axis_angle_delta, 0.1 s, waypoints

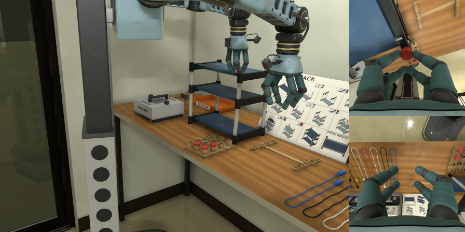R 403 -361 1061, 0 0 -100, -36 93 0, 32, tips 19 -24 131, 19 24 131, -19 24 131, -19 -24 131. L 419 -8 1087, 4 3 -100, -2 -100 -3, 18, tips 18 16 130, 19 -18 130, -19 -5 127, -19 6 127. Base. Camera -92 -1131 1297, 22 92 -31, 97 -23 1

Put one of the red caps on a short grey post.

right position: 0.1 0.0 -0.1; rotation: -0.41 0.15 -0.90 0.8; index: 0.0 0.0 0.0; middle: 0.0 0.0 0.0; ring: 0.0 -0.1 0.0
left position: 0.0 0.1 0.2; rotation: 0.20 -0.98 0.09 0.2; gripper: 2.7; thumb: 0.0 0.6 0.0; index: 0.0 -0.5 0.0; middle: 0.0 -0.6 0.0; ring: 0.0 0.6 0.0
base: 0.0 0.0 0.0
